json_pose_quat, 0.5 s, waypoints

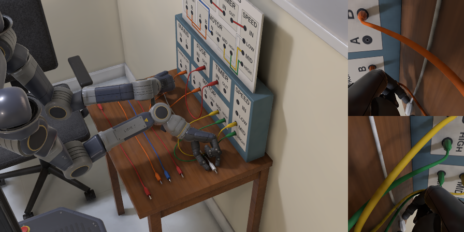R 598 -238 12, 0 -77 -64, 100 -1 0, 11, tips 14 28 124, 15 65 125, 7 44 74, -10 40 66, -22 39 59. L 598 195 12, 2 77 -64, -100 2 -1, 11, tips 14 -28 125, 15 -65 126, 6 -44 74, -10 -40 66, -21 -39 59. Base. Camera 137 -1064 1120, 27 67 -69, 91 -41 -3
{"right": {"position": [0.598, -0.238, 0.012], "rotation": [0.299, 0.644, 0.637, -0.299], "gripper": 0.011, "thumb": [0.014, 0.028, 0.124], "index": [0.015, 0.065, 0.125], "middle": [0.007, 0.044, 0.074], "ring": [-0.010, 0.040, 0.066], "little": [-0.022, 0.039, 0.059]}, "left": {"position": [0.598, 0.195, 0.012], "rotation": [0.304, -0.636, 0.645, 0.295], "gripper": 0.011, "thumb": [0.014, -0.028, 0.125], "index": [0.015, -0.065, 0.126], "middle": [0.006, -0.044, 0.074], "ring": [-0.010, -0.040, 0.066], "little": [-0.021, -0.039, 0.059]}, "base": [0.000, 0.000, 0.000]}

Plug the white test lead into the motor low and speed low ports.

{"right": {"position": [0.597, -0.239, 0.009], "rotation": [0.297, 0.644, 0.638, -0.299], "thumb": [0.016, 0.029, 0.125], "ring": [-0.010, 0.040, 0.065], "little": [-0.021, 0.039, 0.059]}, "left": {"position": [0.597, 0.195, 0.009], "rotation": [0.302, -0.635, 0.647, 0.295], "thumb": [0.016, -0.028, 0.125], "ring": [-0.010, -0.040, 0.065]}}
